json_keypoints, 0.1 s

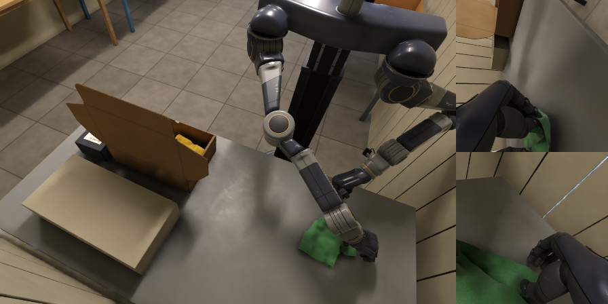R 464 287 810, -2 5 -100, -21 98 5, 30, tips 15 25 124, 21 70 125, 4 70 125, -12 71 122, -28 73 109. L 345 207 837, 56 15 -82, -25 97 0, 0, tips 14 -43 124, 22 -50 126, 2 -47 125, -12 -47 122, -28 -49 109. Base. Camera 858 -24 1642, -55 -21 -81, -40 92 4
{"right": {"points": [465.8, 281.5, 929.7, 469.2, 262.9, 808.6, 458.7, 311.6, 811.1], "thumb": [14.9, 25.2, 123.9], "index": [20.8, 69.8, 125.0], "middle": [4.2, 70.4, 124.8], "ring": [-12.3, 70.9, 121.8], "little": [-27.5, 73.1, 109.0]}, "left": {"points": [278.5, 189.1, 934.8, 342.6, 216.4, 836.6, 347.7, 197.1, 836.6], "thumb": [14.3, -43.3, 124.1], "index": [22.0, -50.1, 125.6], "middle": [2.5, -47.4, 125.2], "ring": [-12.1, -46.7, 121.8], "little": [-27.8, -49.1, 109.4]}, "base": [0.0, 0.0, 0.000]}

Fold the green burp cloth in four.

{"right": {"points": [465.5, 281.2, 920.7, 470.0, 261.2, 799.6, 459.2, 311.9, 802.0], "thumb": [14.7, 23.2, 124.1], "index": [20.7, 70.2, 125.0], "middle": [4.1, 69.7, 124.7], "ring": [-12.3, 70.8, 121.8], "little": [-27.5, 73.0, 108.9]}, "left": {"points": [278.7, 188.5, 934.8, 342.8, 216.0, 836.7, 347.9, 196.6, 836.7], "thumb": [20.0, -78.7, 104.2], "index": [18.2, -27.8, 114.8], "middle": [4.6, -37.2, 120.1], "ring": [-12.1, -47.5, 121.8], "little": [-27.8, -49.9, 109.4]}, "base": [-0.2, 0.0, 0.000]}
